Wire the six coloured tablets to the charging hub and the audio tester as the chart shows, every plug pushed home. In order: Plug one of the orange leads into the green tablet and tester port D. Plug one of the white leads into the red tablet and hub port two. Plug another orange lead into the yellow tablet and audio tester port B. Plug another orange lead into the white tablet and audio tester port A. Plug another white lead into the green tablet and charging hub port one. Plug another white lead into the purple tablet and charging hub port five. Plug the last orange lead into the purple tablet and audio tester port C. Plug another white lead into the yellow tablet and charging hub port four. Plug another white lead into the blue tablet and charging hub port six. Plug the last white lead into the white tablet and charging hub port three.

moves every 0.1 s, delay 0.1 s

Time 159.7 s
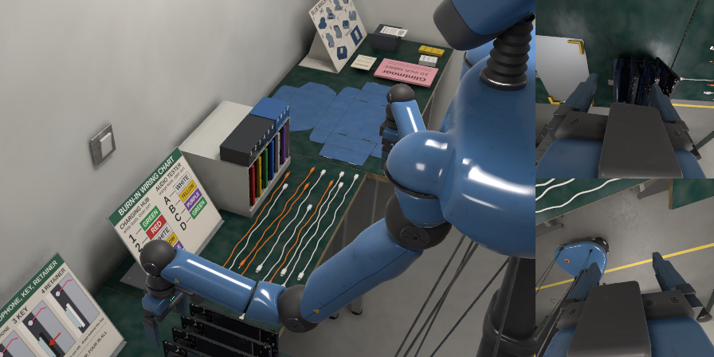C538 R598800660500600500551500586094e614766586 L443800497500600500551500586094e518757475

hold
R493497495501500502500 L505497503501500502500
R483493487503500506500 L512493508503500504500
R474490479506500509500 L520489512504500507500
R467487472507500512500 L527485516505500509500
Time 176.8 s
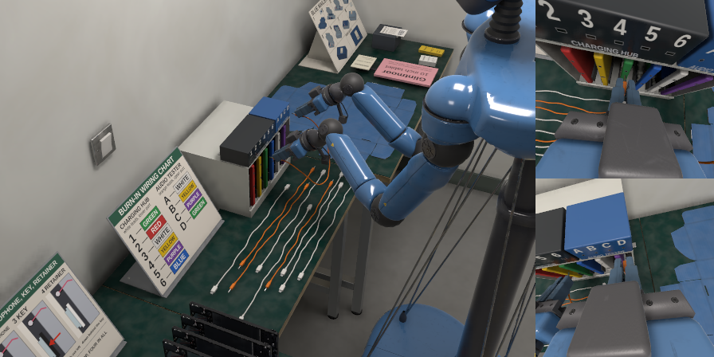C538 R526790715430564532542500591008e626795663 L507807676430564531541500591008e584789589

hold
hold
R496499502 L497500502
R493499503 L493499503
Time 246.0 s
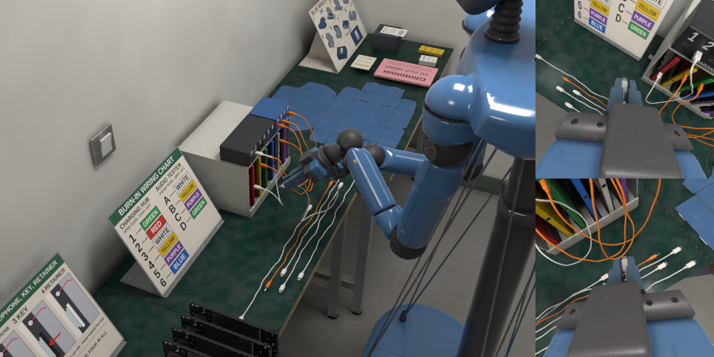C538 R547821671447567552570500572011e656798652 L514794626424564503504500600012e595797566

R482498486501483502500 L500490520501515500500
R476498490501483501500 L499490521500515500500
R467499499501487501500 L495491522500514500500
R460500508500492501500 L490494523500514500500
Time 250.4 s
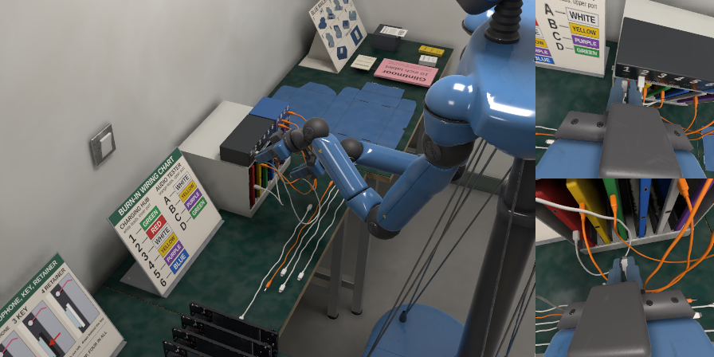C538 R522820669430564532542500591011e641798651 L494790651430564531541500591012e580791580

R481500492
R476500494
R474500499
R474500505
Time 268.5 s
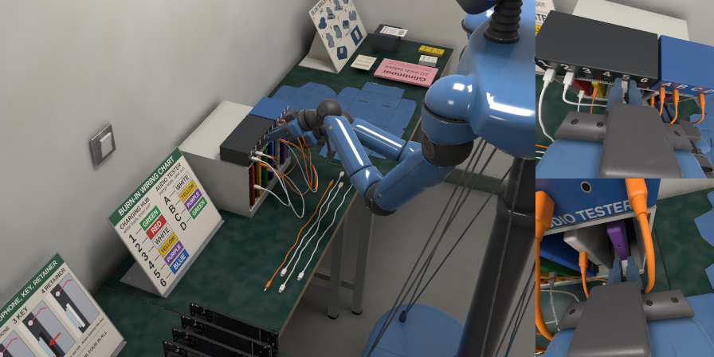C538 R518820713427560533541500591011e632797659 L504790682427559534542500591020e581785596

hold
hold
hold
hold
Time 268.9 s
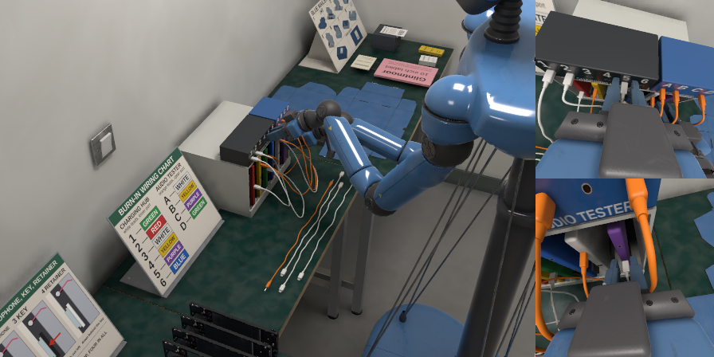C538 R518820713426559533541500591020e632797659 L504790682427559534542500591021e581785596

hold
hold
R510495495499500497500 L510495495498500497500
R521491490498500495493 L521491490497500495492
R532492485498500496500 L532492486498500496500
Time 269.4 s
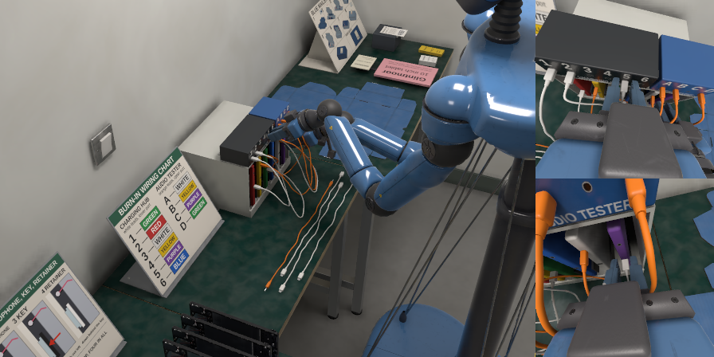C538 R520819712428561533541500591020e633797658 L505789681428561533542500591021e581785596

R540495482 L539496481499499497500
R544497480499500499500 L537502473500496499500
R545500479500501499500 L530508466500493500500
R541502480500504500500 L516513461499489500500
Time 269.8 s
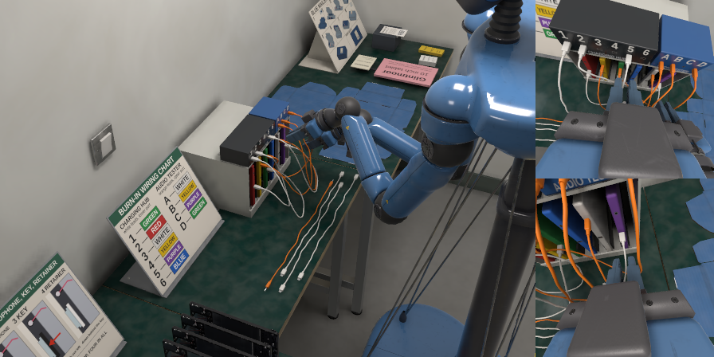C538 R536817704430564531541501591013e647798651 L520787672429564531540500592013e588789590

R534503482500509500500 L503517457499485499500
R523505487500513500500 L494519456500483499500
R513506492500516500500 L490519456500482500500
R508506495500517500500 L490519457499483500500
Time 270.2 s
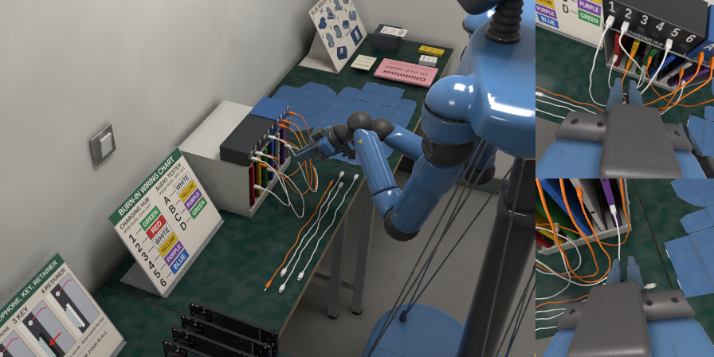C538 R552818697435564540553500585013e663797645 L524794654425564516520499598013e593794579

R506506495500517499500 L490519457499483500500
R504506496500517499500 L491518457500483500500
R503506496500518500500 L491518457500483500500
R502505496500518500500 L491518458500482500500
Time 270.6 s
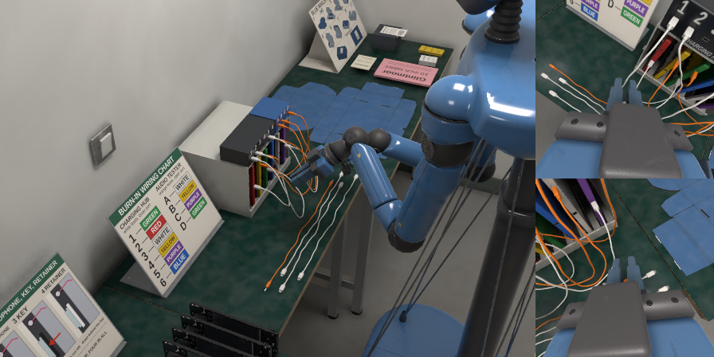C538 R554821695448565556573500568013e663797648 L519802634424564495494500600013e595796570

R501505497500517500500 L490518458500482500500
R501506498500517500500 L490517460499483500500
R501506497499517500500 L490517462499483500500
R501505497499517500500 L490516464500483500500
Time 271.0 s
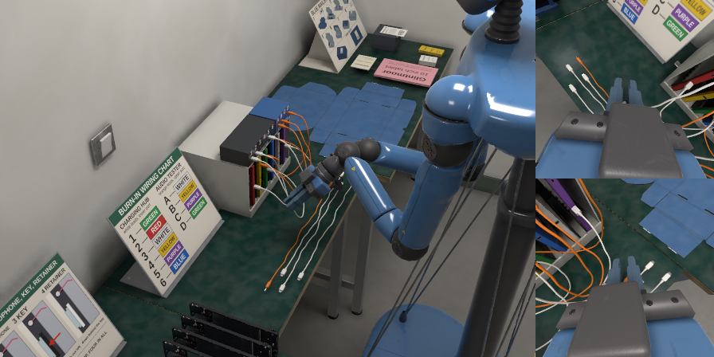C538 R555824693465564568589500546013e655798651 L515811616428564475467500595013e596797565

R500505497500518500500 L490516466500483500500
R500506497500518500500 L490516467500483500500
R500506497500517499500 L490515469500483500500
R499505497500517499500 L490514470500483500500
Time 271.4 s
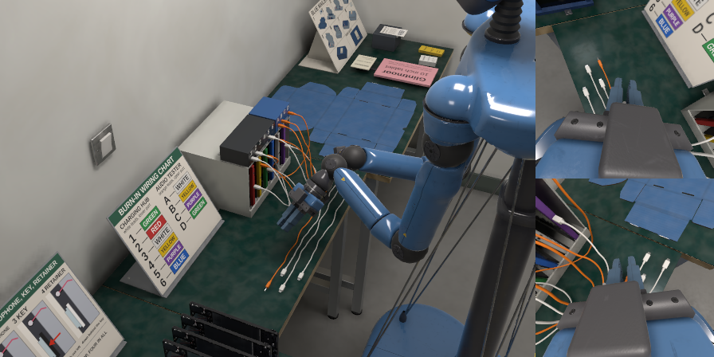C538 R555826692484564575598501520013e644798651 L510818600437564457444500583013e595798563

R499505498500517500500 L490514471500483500500
R500505498499517500500 L490514472500483500500
R500505497499517500500 L490514472499483500500
R499505497500517500500 L490513472500483500500
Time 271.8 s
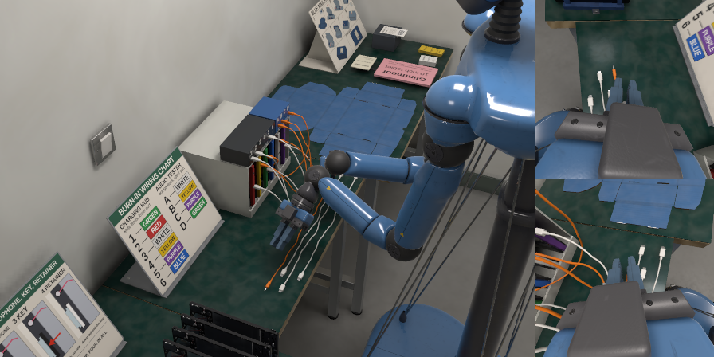C538 R555829691505564576600500494013e632797650 L506825587450565442424500565013e591797565

R499505497500516500500 L491513474500484500500
R500503498500513500500 L493510480500488500500
R500502498500508500500 L496506487500492500500
R500502499499504500500 L498503494500496500500
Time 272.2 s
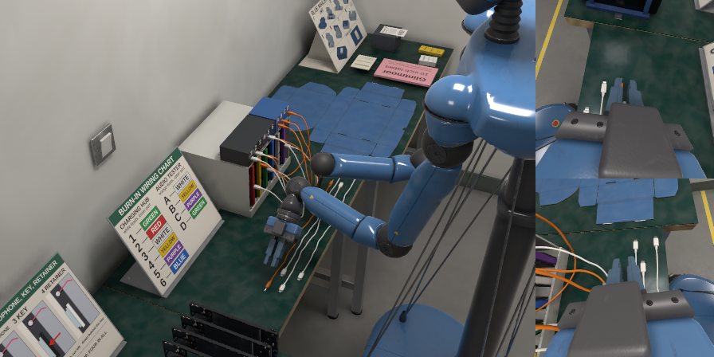C538 R555831690523564573596500470013e622795650 L502831575465564432411500545013e585796567

R500501500499502500500 L499501498500499500500
hold
hold
hold
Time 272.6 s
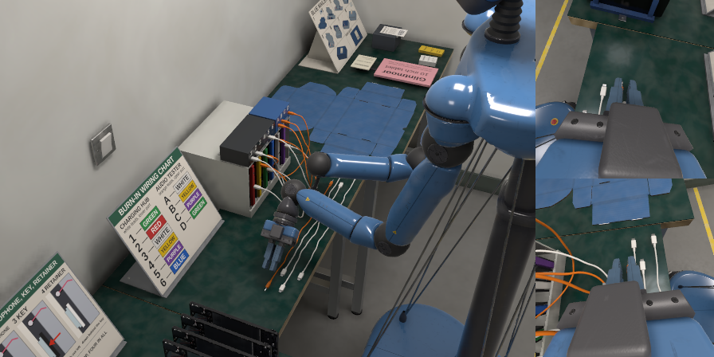C538 R555831689526565572594500466013e619794650 L501831574468564430409500542013e584795567

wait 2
R501504500 L500508499500500500503
R501509500 L500517498
R501513501 L500523497
R501515501 L500525498
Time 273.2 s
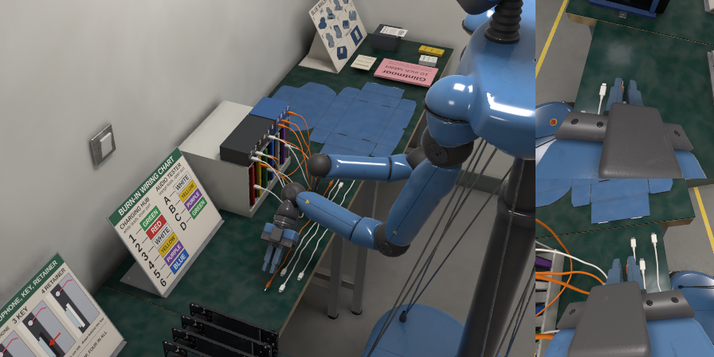C538 R555833689526565572594500466013e620794650 L501835573468564430409500542013e584795567

R501516501 L500521499
R501515501 L500514500500500500485
R501512501 L500507500
R500510501 L500502500
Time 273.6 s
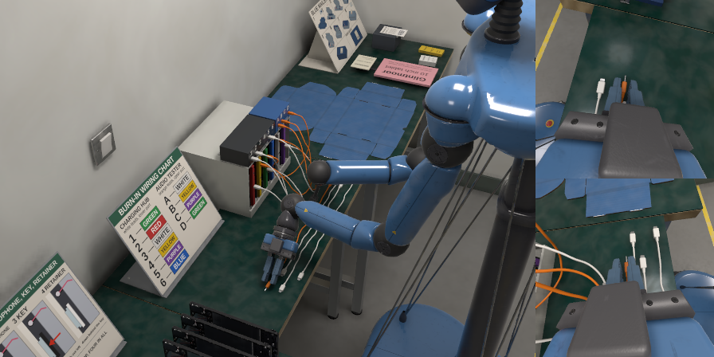C538 R555840690526565572594500466013e620794650 L501844573468564430409500542016e584795567

R499507500
R498504500
R497502501
R497502502
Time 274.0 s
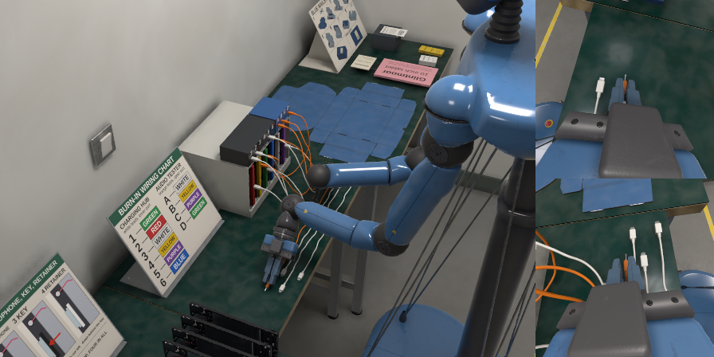C538 R555844690526565572594500466013e619794650 L501845573468564430409500542008e583795567

R498503501
R499503500
hold
hold
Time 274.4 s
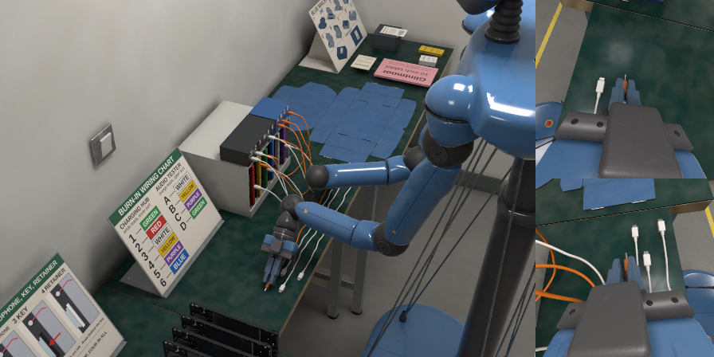C538 R554845691526565572594500466013e618793650 L501845573468564430409500542008e583795567

R500500500500500500487
hold
hold
hold
hold
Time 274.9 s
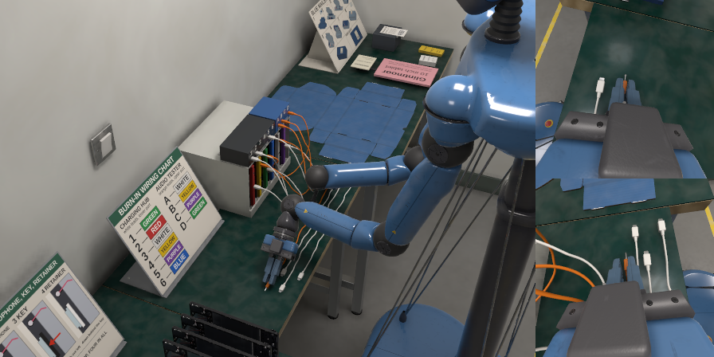C538 R554845691526565572594500466009e618793650 L501845573468564430409500542008e583795567

hold
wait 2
R502488497500499500500 L503489500
R503474494500497500500 L506477501500502500500
R503465490500492500500 L509468504500508500500
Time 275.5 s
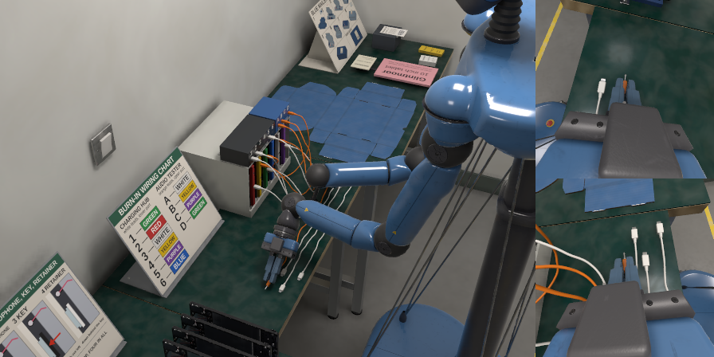C538 R554841690525565572595500468008e619794650 L501841573468564431409500542008e584795567

R503461489501486500500 L511463508500513500500
R502467492501484500500 L511463512500515500500
R500476496500483500500 L510466517499515500500
R498482500500482499500 L508470522499516500500
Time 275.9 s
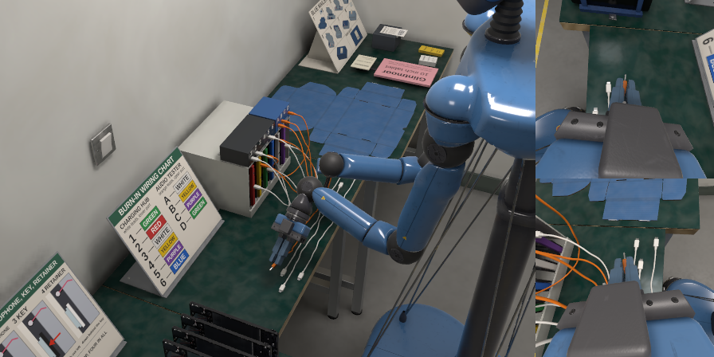C538 R555826686509565576599501488008e628796649 L506826577455565439420500559008e592797562

R498485502501482500500 L507472526500516500500
R498487503501483500500 L507475529500516500500
R498489503501483500500 L507477532500516500500
R498490504500483500500 L507478534500516500500
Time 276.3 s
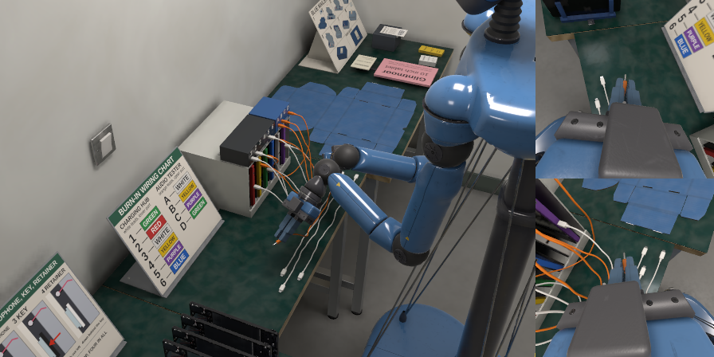C538 R554820687488565575599500515008e638798650 L509814589441565452437500578008e596798561

R498491504500482500500 L507478535500516500500
R498491505500482500500 L507480535500516500500
R499492505500483501500 L507482536500516500500
R498493504500483501500 L508483537500516500500
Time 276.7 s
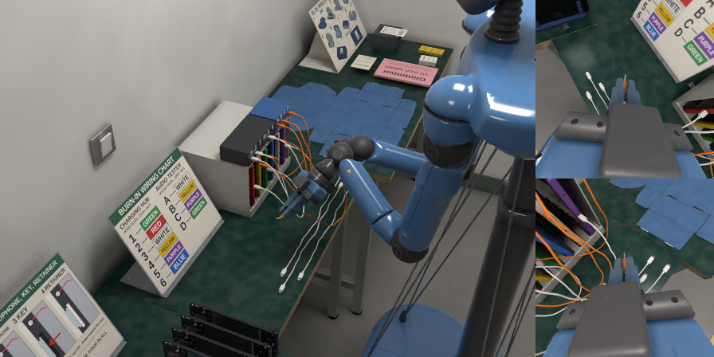C538 R553816689468565569591500542008e648799651 L513805605431564468458500591008e596798563

R498492504500482500500 L509484538500516500500
R498492505500482500500 L510486539500516500500
R497493505500483500500 L511489540501516500500
R496493505500483500500 L512491541501516500500
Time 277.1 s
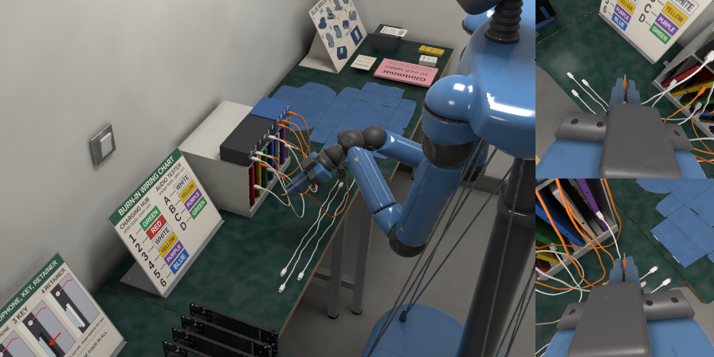C538 R552812691449565556574500567008e658798650 L518797625424564488485500599008e595797569

R495492505500483501500 L512492541500517500500
R494493506501483501500 L513494542500517500500
R491493507501484500500 L513495543500516500500
R486493510500484500500 L513494543500516500500
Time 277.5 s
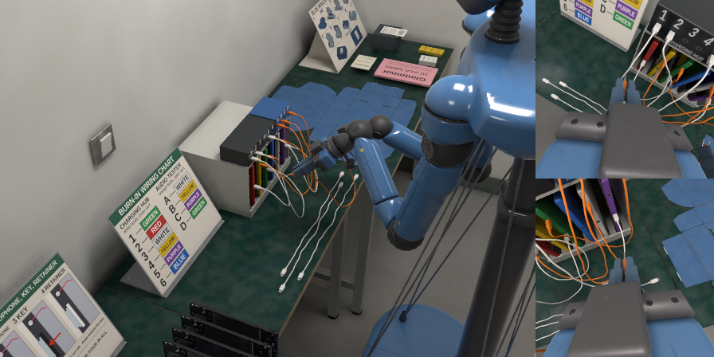C538 R550810693437564543557500582008e660798648 L523795641424564505507500600008e594796573

R478493513500485500500 L513494542501516500500
R469496516500491500500 L512494542501516500500
R462499519 L510494541500515500500
R462500522 L501491537500512500500
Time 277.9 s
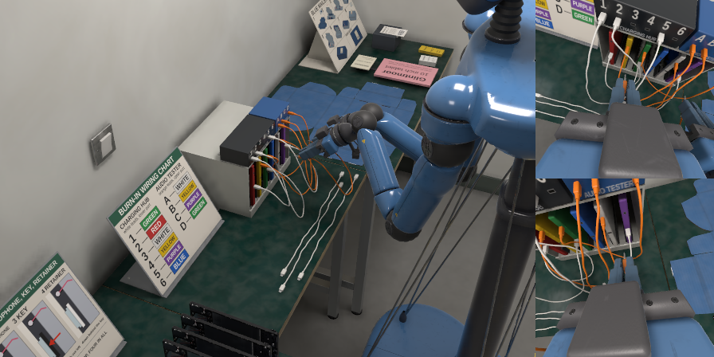C538 R538807699430564532542500591008e650798650 L528792661427564523531500595008e594794580

R468499523 L491488531500509499500
R476499519 L487489521501505499500
R484500514 L488491511501502500500
R492499508 L492494504
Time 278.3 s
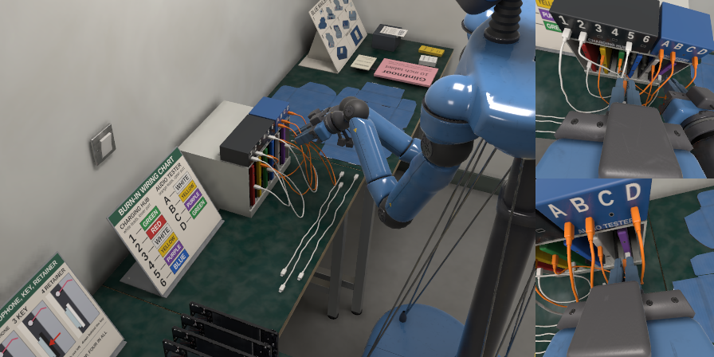C538 R525807709430564532542500591008e635797657 L524788673431565532541500591008e590790589

R497499503 L497497501
hold
hold
R496498502
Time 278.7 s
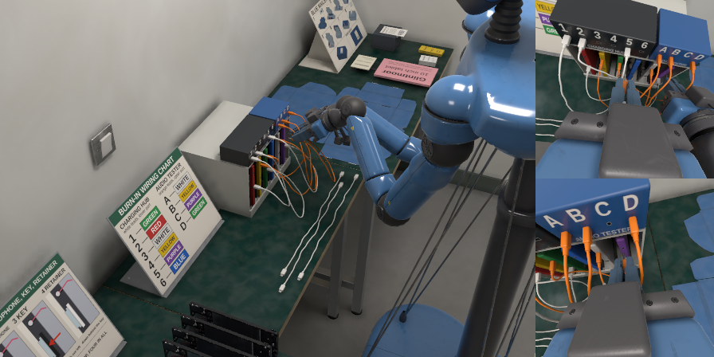C538 R523807710430564532542500591008e632797659 L523787673430564532541500591008e589789590

R492497504
R491499504
R493499503
R495498502
